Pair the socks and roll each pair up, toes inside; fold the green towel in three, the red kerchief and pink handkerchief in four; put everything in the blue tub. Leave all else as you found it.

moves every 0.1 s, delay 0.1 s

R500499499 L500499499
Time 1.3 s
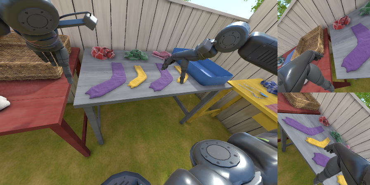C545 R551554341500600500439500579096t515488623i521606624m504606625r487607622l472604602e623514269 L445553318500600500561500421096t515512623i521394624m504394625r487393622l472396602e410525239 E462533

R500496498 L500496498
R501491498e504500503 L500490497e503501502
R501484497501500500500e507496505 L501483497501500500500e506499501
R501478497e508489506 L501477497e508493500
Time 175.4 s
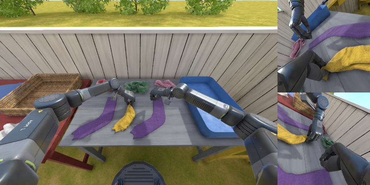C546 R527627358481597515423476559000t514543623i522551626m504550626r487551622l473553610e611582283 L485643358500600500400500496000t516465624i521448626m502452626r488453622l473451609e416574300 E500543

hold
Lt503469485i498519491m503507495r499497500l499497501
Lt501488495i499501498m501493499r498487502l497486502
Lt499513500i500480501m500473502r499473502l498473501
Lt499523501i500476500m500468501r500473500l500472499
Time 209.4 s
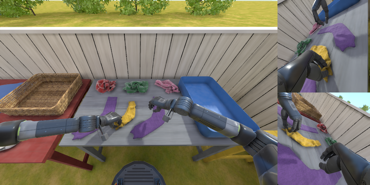C546 R524627336482597517431476568010t515534625i521559625m504560625r487560622l472562610e617591271 L466644317507599508433511427011t515466625i521442626m504439625r487443622l472441609e378570269 E500543

Lt500494499i500507499m500505500r500506500l501506500
L501501501t500494499i500507499m500505500r500506500l501506500
Lt501493500i500507499m500505500r500505499l500506500
Lt501497500i500507499m500505500
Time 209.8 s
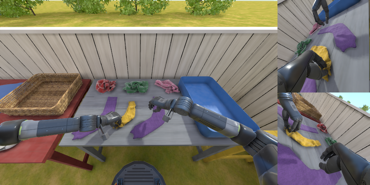C546 R524627336482597517431476568010t515534625i521559625m504560625r487560622l472562610e617591271 L467644317507599508433511427003t514463625i521447626m504444626r487451622l472448610e378570269 E500543

Lt501498499m500506499
L500502500i499504499m500506499
Lm500506499
Lt501488497i499506498m500502499
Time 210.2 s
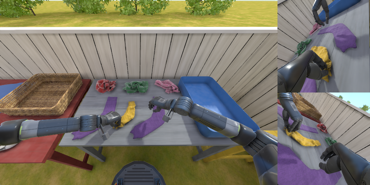C546 R524627336482597517431476568010t515534625i521559625m504560625r487560622l472562610e617591271 L467644318507599508433511427002t514465625i522449626m504448626r487453621l472451610e378570269 E500543

Lt503475491i499513495m500504497
Lt505463484i498519491m501507495
Lt506460480i497521489m501509494
Li496521490
Lm500510495
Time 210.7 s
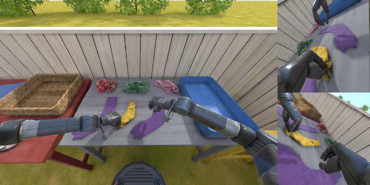C546 R524627336482597517431476568010t515534625i521559625m504560625r487560622l472562610e617591271 L467644318507599508433511427000t514463625i522448626m505448625r487453621l472452610e378570270 E500543

hold
L500498500497500502500
L501495501495500505500
L503492502492500508500
L504490503489500510500t506463481
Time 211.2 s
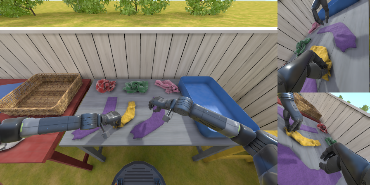C546 R524627336482597517431476568010t515534625i521559625m504560625r487560622l472562610e617591271 L467643318504600504433506426000t514461625i522448626m504448625r487453621l472452610e379568272 E500543

L504490504488500511500
L504493504488501512500i496523489
L505496504488501512500
L506496506488500511500m501511495e526488527
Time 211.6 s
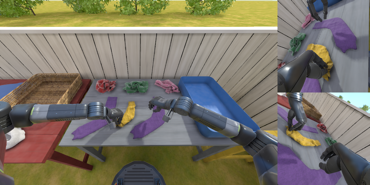C546 R524627336482597517431476568010t515534625i521559625m504560625r487560622l472562610e617591270 L468640318489599488433484428000t513460625i522448626m504448625r487453621l472452610e386562282 E500543

L506497506488500511500e528488526
L507499507489500511500
L508502506493499507500t506463481
L507504506
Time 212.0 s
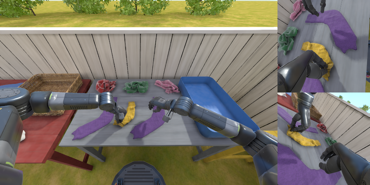C546 R524627336482597517431476568010t515534625i521559625m504560625r487560622l472562610e616591270 L470640321473592471437461433000t513460624i523449626m504448626r487453621l472452610e397558293 E500543

L505505505501499499500
L503504503
hold
L500500500
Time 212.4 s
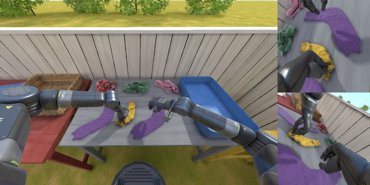C546 R524627336482597517431476568010t515534625i521559625m504560625r487560622l472562610e616591270 L472642323473591469439459432000t513460625i523449626m504448626r487453621l472452610e401560296 E500543

hold
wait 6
L500498499501499499500
L500497500
R500499499 L501496501502500498500
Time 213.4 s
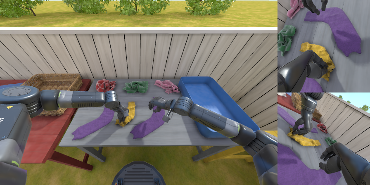C546 R524627336482597517431476568010t515534625i521559625m504560625r487560622l472562610e616591270 L472642323473591470439459432000t513460625i523449626m504448626r487453621l472452610e400560296 E500543

L502496502504500497500
L503497502506500495500
L503498501507500494500
L502500501508500493500
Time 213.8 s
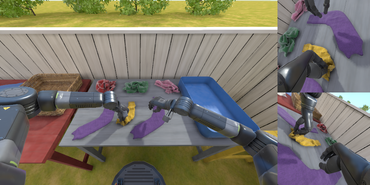C546 R524627336482597517431476568010t515534625i521559625m504560625r487560622l472562610e616591270 L473641324477594475437466430000t513460625i523449626m504448626r487453621l472452610e398560294 E500543

L502502501508500492500
L501502501507500494500
L500501500505500496500
hold
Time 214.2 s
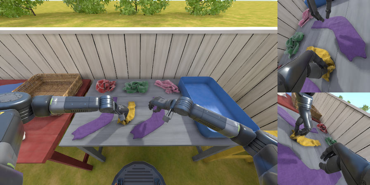C546 R525627336482597517431476568010t515534625i521559625m504560625r487560622l472562610e617591270 L474642326487598485435480427000t513460625i523449626m504448626r487453621l472452610e394563290 E500543

L500500499
hold
hold
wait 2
L500500501504500496500t506464482i496522489l500499500
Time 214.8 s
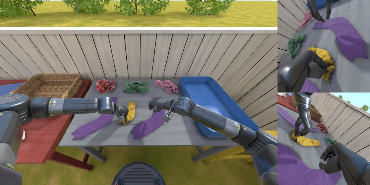C546 R525627336482597517431476568010t515534625i521559625m504560625r487560622l472562610e617591270 L474642326488598487435483426000t513460625i523449626m504448626r487453621l472452610e393563290 E500543

L500500502507500493500t504476489i497513494m500505496r500495501l500495500
L499500501509500492500t503497497i498497499m500494498r500486501l499488501
L500499500509500492500t502511500i499488499m500489499r499483500l500483500
L500499499509500491500t503514501m500488500r500487500
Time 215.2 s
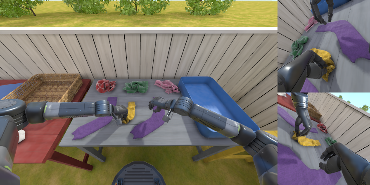C546 R525627336482597517431476568010t515534625i521559625m504560625r487560622l472562610e617591270 L475642327497600497433496425000t513459623i521446626m504444625r487444622l471444610e390566286 E500543

L500499500509500492500t502515501i500487499r500493500l501493499
L500498500509500492500t500507500i500494500m500497500r501497500l501496499
L501498500508500492500t500501500i500498500
L501498499507500494500
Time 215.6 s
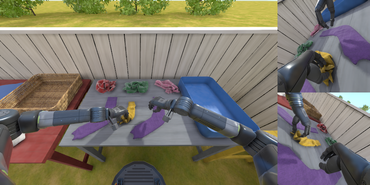C546 R525627336482597517431476568010t515534625i521559625m504560625r487560622l472562610e617591270 L475642328507599508434511426025t515473624i521433625m504434625r487435622l472434609e385571279 E500543

L500499499505500496500i500501500
hold
hold
hold
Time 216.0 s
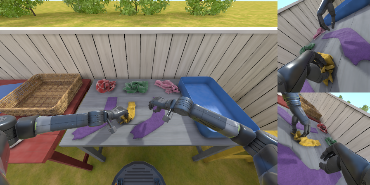C546 R525627336482597517431476568010t515534625i521559625m504560625r487560622l472562610e617591270 L476642328514598515435520427023t515472625i521434625m504434625r488434622l473432609e383575275 E500543

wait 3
L501499500
hold
hold
L500499500
hold
R499499500t500503500i500498500m500497500r500497500l500496500 Lt500497500i500501500m500502500r500503500l500502500
R496499505500499500500t500506500i500495500m500495500r500495500l500494500 Lt500495500i500504500m500505500r500505500l500504500
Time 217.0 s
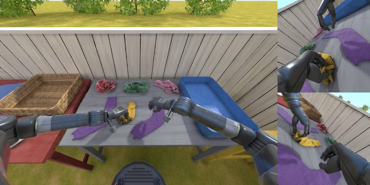C546 R525627336482597517431476568010t515534625i521559625m504560625r487560622l472562610e617591270 L476642328514598515435520427023t515472625i521434625m504434625r488434622l473432609e384575275 E500543

R492499511501497500500m500495500r500495500l501493499 L500499499499500500500t500495500
R487499517501494500500t500505500i500495500m500495500r500495500l501494499 L500499499498500501500t500495500i500504500m500505500r500505500l500504500
R482498521501492501500t500505500i500495500m500495500r500495500 L500500499498500502500t500495500i500504500m500505500r500505500l500504500
R479498523501491501500t500508497i500495498m500497499 L500500499498500503500t499495500i500504500m500505500r500505500l500504500e503493507
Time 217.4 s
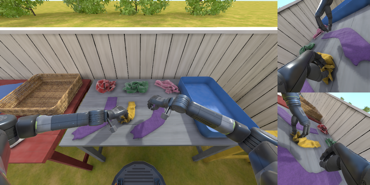C546 R521627340482597516428475565000t515540625i521554625m504554625r487554622l473555609e613591274 L476642328513598514435519427013t516467625i521438625m504439625r488439622l473436609e384574276 E500543

R478499522501490501500t502520491i499489495m500494497 L499500499497500503500t499495500i500504500m500505500r500505500l500504500
R477498521501490501500t503524489i499487494m500494496 L499499499497500503500t500495500i500504500m500505500r500505500l500504500
R476499519501491501500t502513495i499492497m500497498 L499500498497500503500t500495500i500504500m500505500r500505500l500504500
R475500517501491501500t501502499i500497499m500499500 L499500498498500502500t500493500i500504500m500505500r500505500l500504500
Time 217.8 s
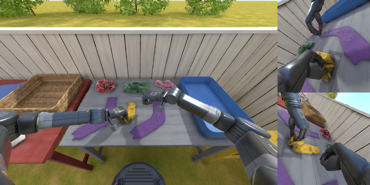C546 R512627350478596514420474553000t515545623i521552625m504550624r487551622l473553609e605590284 L475642328509599510434513426003t515462625i521443625m504445626r488445622l472441609e385571278 E500543

R474502515501491502500t501500500i499498500m500500501 L499500498498500502500t500492499i500505500m500506499r500505500l500504500
R473504513501492502500 Li500506500m500507499r500505500l500504500
R473507511501493501500t500502499 L500500498498500502500t500497498i500507499l500504500
R474512510501493501500i500497499 L499500497i500508498m500503498l500504500
